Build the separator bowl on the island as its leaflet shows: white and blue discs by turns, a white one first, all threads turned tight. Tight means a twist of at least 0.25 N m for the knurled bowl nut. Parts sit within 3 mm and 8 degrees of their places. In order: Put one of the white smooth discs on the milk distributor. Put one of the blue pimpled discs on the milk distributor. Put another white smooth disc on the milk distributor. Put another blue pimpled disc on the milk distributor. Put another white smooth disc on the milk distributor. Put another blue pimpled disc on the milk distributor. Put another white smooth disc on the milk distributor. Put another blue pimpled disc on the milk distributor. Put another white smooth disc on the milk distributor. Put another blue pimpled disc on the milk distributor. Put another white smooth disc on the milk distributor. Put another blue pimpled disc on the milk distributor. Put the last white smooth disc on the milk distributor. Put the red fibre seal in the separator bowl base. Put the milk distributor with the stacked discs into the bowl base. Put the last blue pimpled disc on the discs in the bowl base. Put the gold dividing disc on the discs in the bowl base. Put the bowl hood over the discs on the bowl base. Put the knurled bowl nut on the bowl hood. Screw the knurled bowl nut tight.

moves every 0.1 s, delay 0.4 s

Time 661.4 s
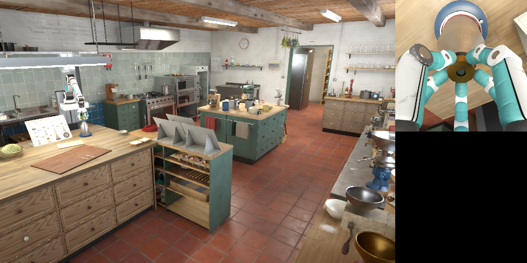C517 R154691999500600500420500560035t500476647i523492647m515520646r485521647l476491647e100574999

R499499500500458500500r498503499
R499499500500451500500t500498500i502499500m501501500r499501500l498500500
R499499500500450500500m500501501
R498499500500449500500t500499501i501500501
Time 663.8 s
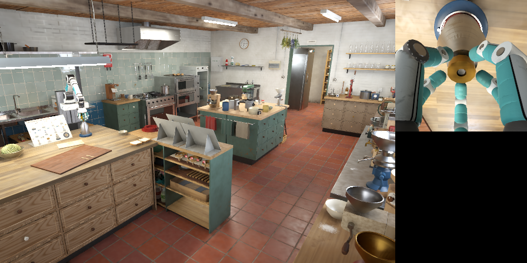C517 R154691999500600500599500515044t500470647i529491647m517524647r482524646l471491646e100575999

R498499500500449500500
R498500500499450500500
R499499500500450500500
R499499501500450500500
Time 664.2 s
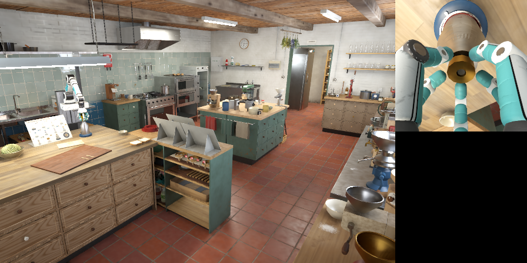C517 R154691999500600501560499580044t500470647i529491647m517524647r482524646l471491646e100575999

R499499501500463499500
R498499500500484499500
R498499500
R499499500500500500500
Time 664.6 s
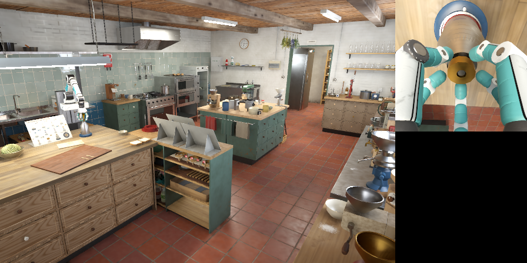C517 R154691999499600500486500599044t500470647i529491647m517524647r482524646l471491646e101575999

hold
Rt500501500i499500500
Rt500504500i496501500m498497500r502498500l503501500
R498499501500501500500t500505500i495501500m497496500r503497500l504501500
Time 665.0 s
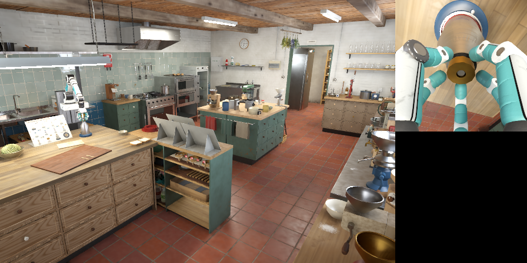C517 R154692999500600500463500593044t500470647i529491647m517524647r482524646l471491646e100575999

Rt500505500i495502500m497496500r503497500l504501500
Rt500505500i495502500m497496500r503496500l504501500
R499499500500501500500t500503500i497501500m497496500r503496500l504501500
Rt500502499i497501498m499498499r501499499l501500499
R499500500500501500500t500508496i489504494m494491494r506491495l510503495
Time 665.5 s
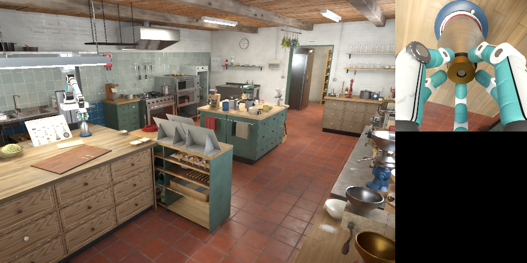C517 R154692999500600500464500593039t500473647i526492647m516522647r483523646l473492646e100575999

Rt500514493i481506490m489484490r511485490l517505491
R499499500500514500500t500517491i477508487m486481487r513481487l521507488
R499499501500534500500t500516492
R499498501499546500500t500515492l520506489
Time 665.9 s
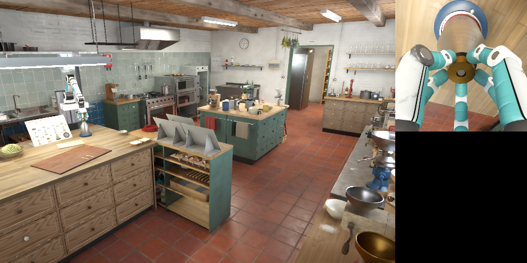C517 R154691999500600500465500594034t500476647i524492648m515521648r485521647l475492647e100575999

R499498501499550500500r512481488
R499498500500551499500
R499498500500551499500
R499498500500551500500
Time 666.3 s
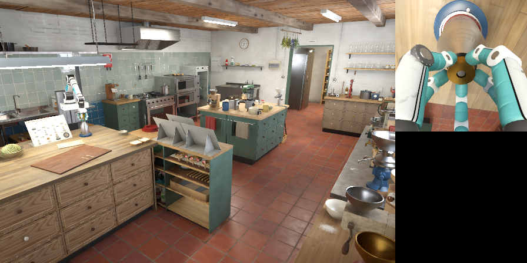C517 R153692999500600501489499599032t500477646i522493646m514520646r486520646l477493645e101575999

R499498500500551500500
R499498500500550500500
R499498500500550500500
R500498500500551500500
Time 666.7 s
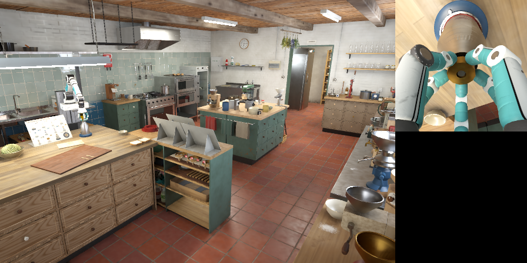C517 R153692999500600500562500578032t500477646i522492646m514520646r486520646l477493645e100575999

R499498499500551500500
R499498499499551500500
R499498499499551500500
R499498499500550499500i479509488m487481488l519507490
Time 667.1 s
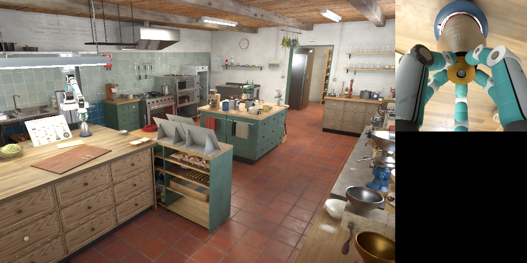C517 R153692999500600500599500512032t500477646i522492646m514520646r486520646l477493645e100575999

R499498499500550499500
R499498499500551500500
R498498499500551500500
R498498499499550500500
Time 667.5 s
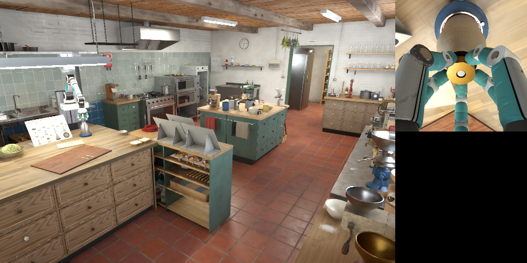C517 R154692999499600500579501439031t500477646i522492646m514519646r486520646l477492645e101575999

R498498499499550500500
R498498499500551500500
R498498499500551500500
R498498500500551500500
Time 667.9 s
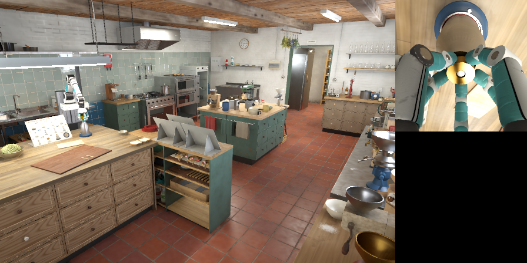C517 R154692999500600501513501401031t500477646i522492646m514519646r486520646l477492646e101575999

R498498500500551500500
R498498500500550500500
R498498500500550500500i479509488r512482489l519508489
R498498500500551500500
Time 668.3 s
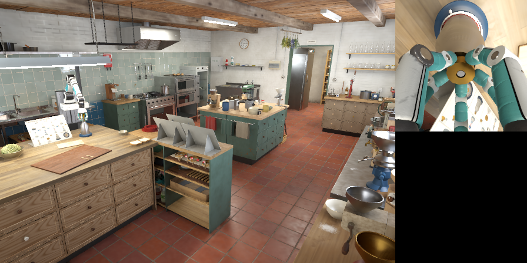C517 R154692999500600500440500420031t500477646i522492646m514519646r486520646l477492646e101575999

R498498500500551500500
R498498500500551500500
R498498500500542500500
R498498501500522500500
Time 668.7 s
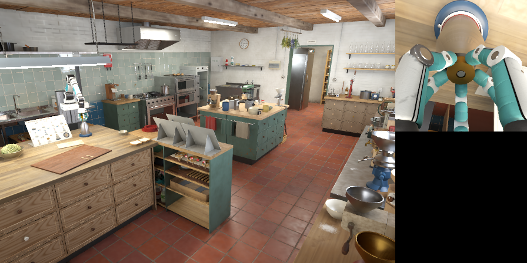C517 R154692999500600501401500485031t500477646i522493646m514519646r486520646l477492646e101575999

hold
R499498501500501500500
hold
hold
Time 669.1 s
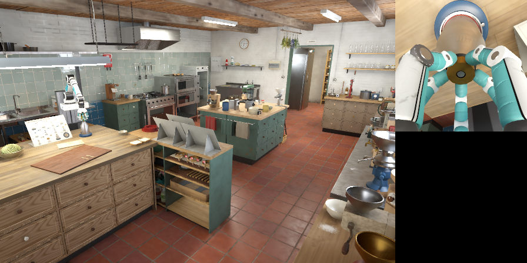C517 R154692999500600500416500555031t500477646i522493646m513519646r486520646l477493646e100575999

hold
Rt500513493i482508490m490484490r510484490l517507491
R498498501500501500500t500506498i492504497m495493497r504493497l507503497
Rt500499500i500500501m500500501r500500501l499500500
R499498501500501500500i501500500m500501500r500501500
Rm500500499r500500499
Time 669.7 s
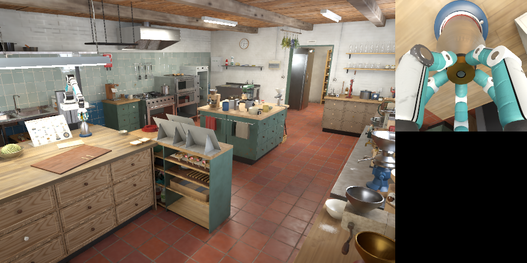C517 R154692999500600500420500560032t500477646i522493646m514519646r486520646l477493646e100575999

R499500500500497500500t500500499i500500499m500500499r499500499l500500499
R499499500500479500500t500498499i501500499m501501499r498501499l498499499
R498499501500460500500t500496500i504499499m502503500r497503500l496499500
R498499501500451500500t500496500m503503499r498503500l496499500
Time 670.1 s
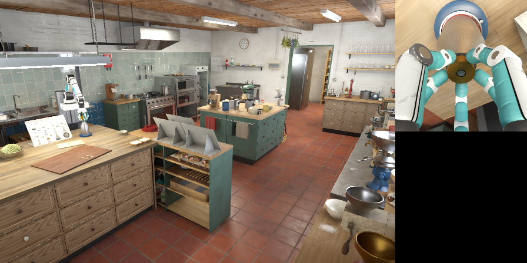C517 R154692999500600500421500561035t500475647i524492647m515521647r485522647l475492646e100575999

R499499500500449499500m502502500r499502500l498500500
R499499500500449499500
R498499500500450500500l500500501
R498499500500450500500r500500501
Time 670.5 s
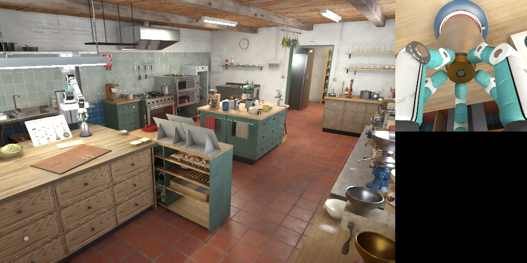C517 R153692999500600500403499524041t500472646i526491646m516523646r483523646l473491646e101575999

R499499500500449500500
R499499500500449500500t500499500
R499499501500450500500
R498499501500450500500
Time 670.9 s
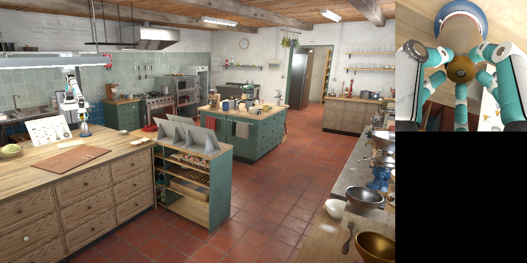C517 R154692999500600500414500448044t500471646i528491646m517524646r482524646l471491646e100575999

R498499500500450500500
R499499500500450500500
R499499500500449500500
R499499501500449500500
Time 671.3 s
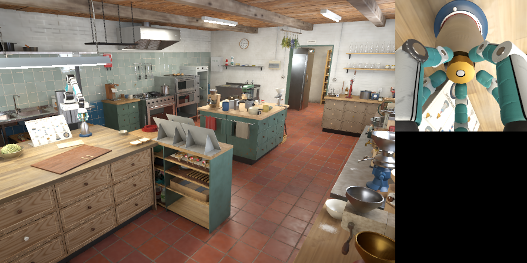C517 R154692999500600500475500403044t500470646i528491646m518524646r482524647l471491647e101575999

R498499501500450500500
R498499500500450500500
R499499500500449500500
R499499500500449500500
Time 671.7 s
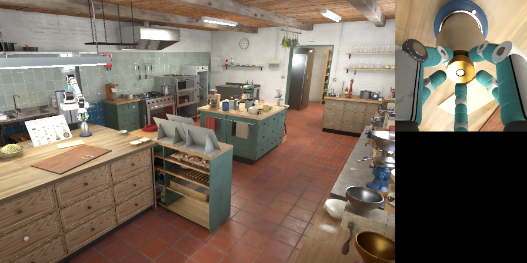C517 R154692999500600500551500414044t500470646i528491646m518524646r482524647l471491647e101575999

R499499501500450500500
R498499501500450500500
R498499500500449500500
R499499500500449500500
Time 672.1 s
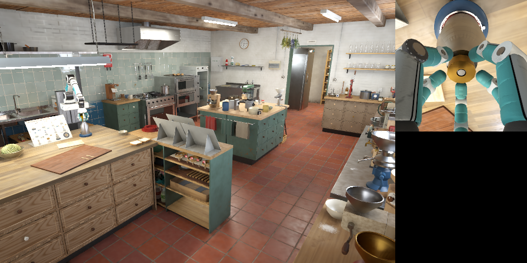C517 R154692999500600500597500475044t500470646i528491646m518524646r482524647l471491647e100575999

R499499500500450500500
R499499501500450500500
R498499501500450500500
R498499500500450500500
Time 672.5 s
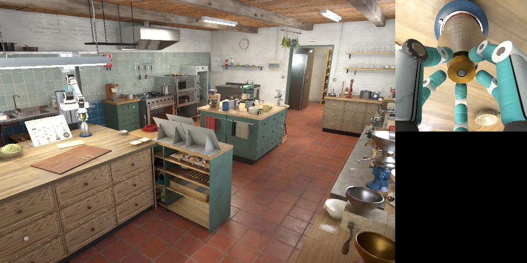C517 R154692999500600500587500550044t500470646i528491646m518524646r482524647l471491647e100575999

R499499500500449500500
R499499500500449499500
R499499500500461499500
R498499500500482500500
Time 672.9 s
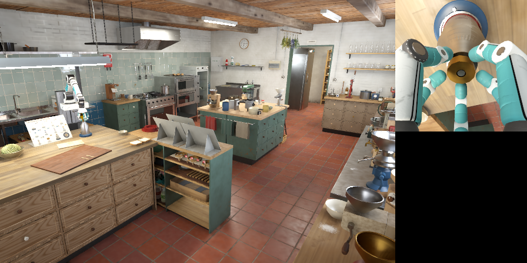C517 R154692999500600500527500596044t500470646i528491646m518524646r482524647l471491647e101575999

hold
R499499501
hold
hold
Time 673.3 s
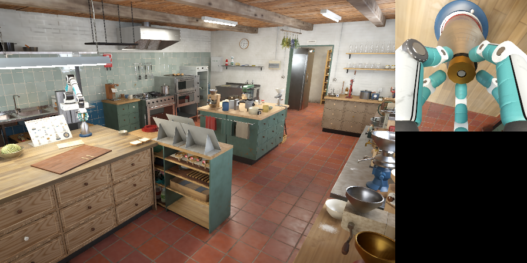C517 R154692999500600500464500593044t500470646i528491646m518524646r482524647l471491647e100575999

Rt500501501i499500501m500499501r502498500l502500500
Rt500504501i496501501m498497501r503495500l505501500
R498499500500501500500t500505500m497496500r503495500
Rt500506500i494502500m496495500r504495500l505502500
R499499500500501500500t500506500i494502500m496495500r501499500l505502500
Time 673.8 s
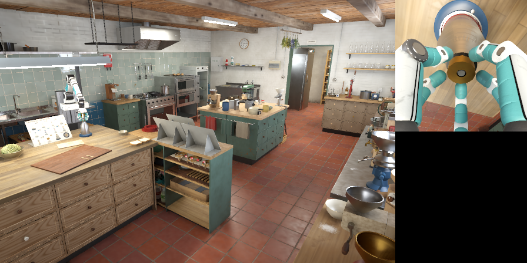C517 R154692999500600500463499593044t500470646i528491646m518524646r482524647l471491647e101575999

Rt500501500i498501499m496495500r501499499l501500500
R499500500500501499500t500506497i491503495m494492495r507491495l509503496
R499500501500505499500t500510494i484505491m491487491r511484491l515505492
R499499500500522500500t500513493i481506489m488484488r513482489l519506489
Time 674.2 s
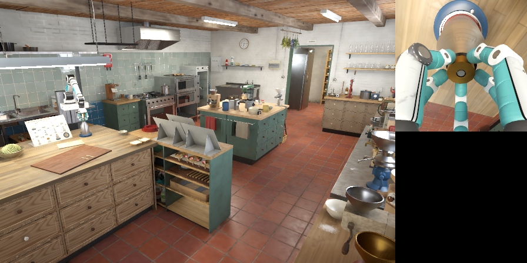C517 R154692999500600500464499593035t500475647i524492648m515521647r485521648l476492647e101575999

R499499500500540500500t500511494i483506491m490487491r510484491l516505491
R499499500499548500500t500512494i483506491m489486491l516505491
R499498500500550500500t500514493i479507489m487483489r512481488l519506490
R499498500500551500500t500515492i477507487m485482487r513479486l521507488
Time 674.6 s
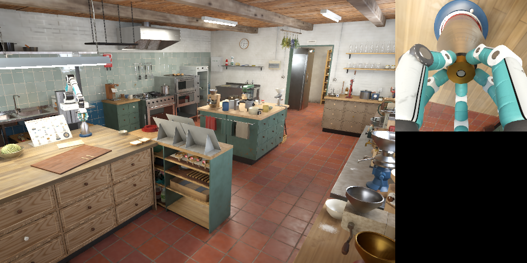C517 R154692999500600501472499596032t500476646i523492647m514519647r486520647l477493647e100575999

R499498500500551500500
R499498500500550500500r513479487
R499498500500550500500
R499498500500551500500
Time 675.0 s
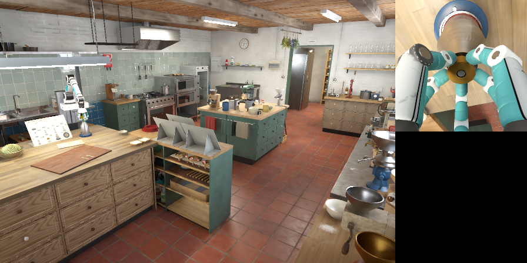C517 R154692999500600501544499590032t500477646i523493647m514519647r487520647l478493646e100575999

R499498500500551500500
R499498500500551500500
R499498500500550500500
R499498500500550500500
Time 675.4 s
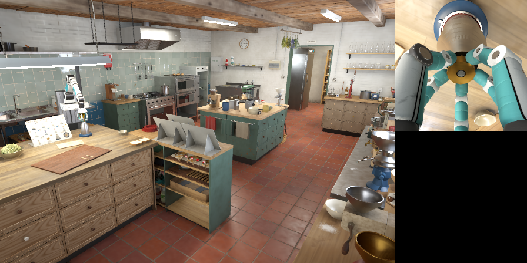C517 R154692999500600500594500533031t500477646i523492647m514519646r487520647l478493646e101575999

R499498500500551500500
R499498500500551500500t500516492i478508487r512479487
R499498500500550500500
R499498500500550500500
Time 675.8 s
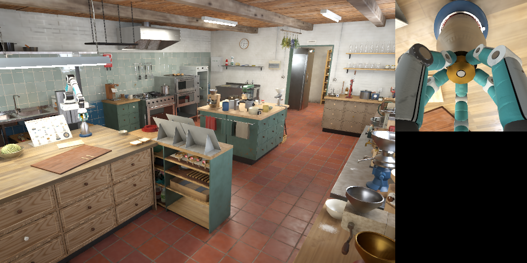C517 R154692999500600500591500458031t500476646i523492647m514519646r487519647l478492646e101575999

R499498500500551500500
R498498500500551500500
R498498500500551500500
R499498500500551500500
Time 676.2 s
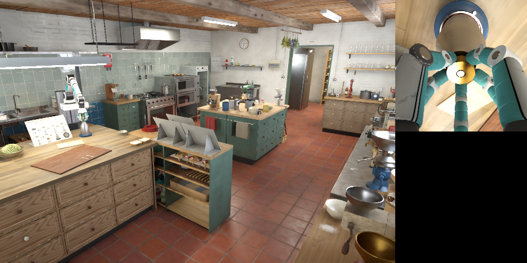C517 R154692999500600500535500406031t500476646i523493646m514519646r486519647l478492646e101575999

R499498500499550500500
R499498500499550500500
R499498500500551499500
R499498500500551499500
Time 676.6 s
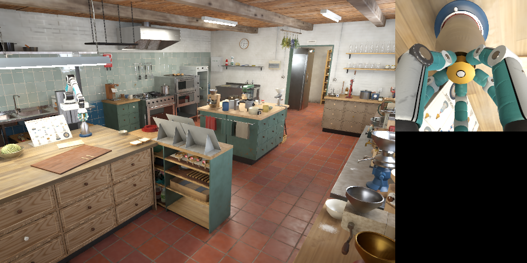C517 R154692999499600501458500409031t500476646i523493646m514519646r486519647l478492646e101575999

R499498500500550500500i478506488m487482488l521509488
R499498500500550500500
R499498500500551500500
R499498500499550500500
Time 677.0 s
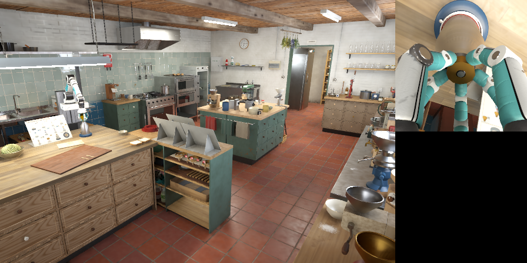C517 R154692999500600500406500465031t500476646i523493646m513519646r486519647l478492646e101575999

R499498500499535500500
R499498500500514500500
R499498500500503500500
hold
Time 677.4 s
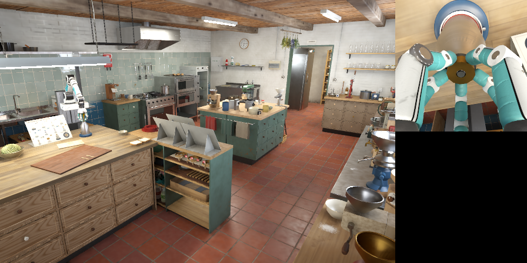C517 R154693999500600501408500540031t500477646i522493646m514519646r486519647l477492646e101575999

Rt500514493i480506489m487484489r511481489l520507489
Rt500506497i491503496m494492496r505491496l509503496
R499498500500500500500t500499500i500500501m500500501r500499500l500500501
Ri501500500m501500500r500501500l499500500
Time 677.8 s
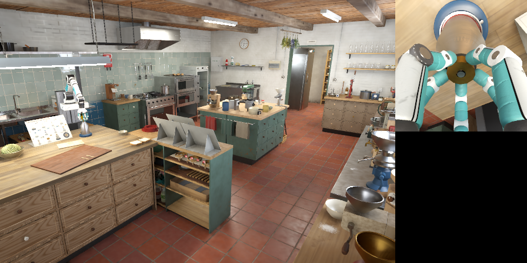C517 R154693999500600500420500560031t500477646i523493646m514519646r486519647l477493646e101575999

R499499501500500500500m500500499
R499499501500501500500t500499500i500500499m500500499r500500499l500500499
R498499501500500500500t500498500i501499499m501501499r499500499l499499499
R498499501500485500500t500495499i504498499m502503499r497503499l496498499
R498499501500464500500t500497500l496499500
R499499500500452499500i503499500
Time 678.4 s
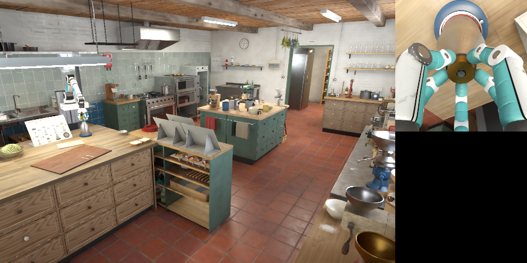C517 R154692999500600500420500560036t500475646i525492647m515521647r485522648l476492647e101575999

R499499500500449499500
R498499500500450500500t500499500
R498499501500450500500
R499499501500449500500
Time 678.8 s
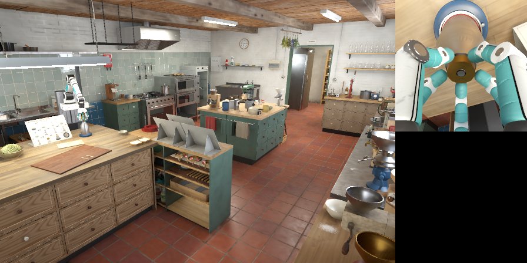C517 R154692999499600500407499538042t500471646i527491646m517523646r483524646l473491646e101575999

R499499500500449500500
R498499500500450500500
R498500500500450500500
R499499501500449500500
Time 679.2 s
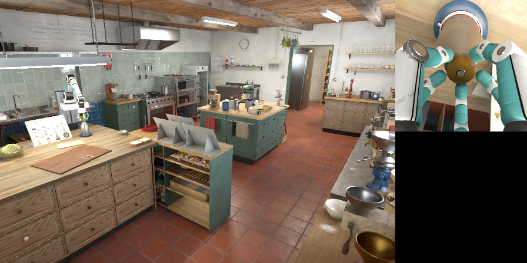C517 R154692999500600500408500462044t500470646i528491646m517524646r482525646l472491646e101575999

R499499501500449500500
R498499500500450500500
R498499500501450500500
R499499500501450500500
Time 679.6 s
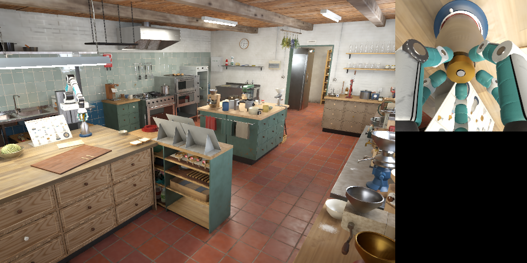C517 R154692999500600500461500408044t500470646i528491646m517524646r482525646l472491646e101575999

R499499500500450500500
R499499501500449499500
R499499501500449499500
R498499500500450500500
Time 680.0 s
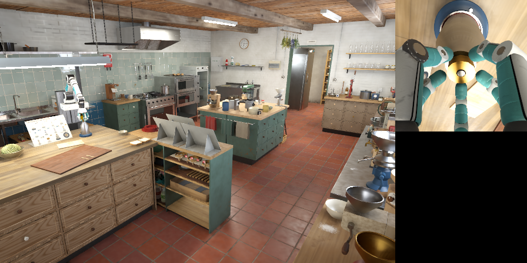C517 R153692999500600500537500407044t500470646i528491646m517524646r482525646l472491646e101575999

R498499500500450500500
R499499500500449500500
R499499500499449500500
R499499501500450500500
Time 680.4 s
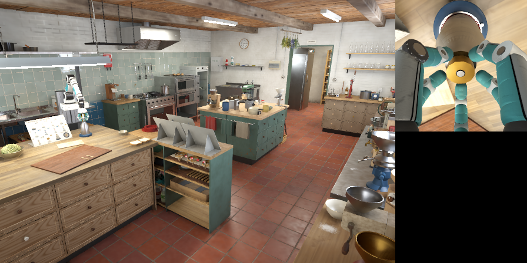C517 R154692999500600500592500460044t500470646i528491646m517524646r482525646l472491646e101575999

R498499501500450500500
R498499500500449499500
R499499500500449499500
R499499500500450500500
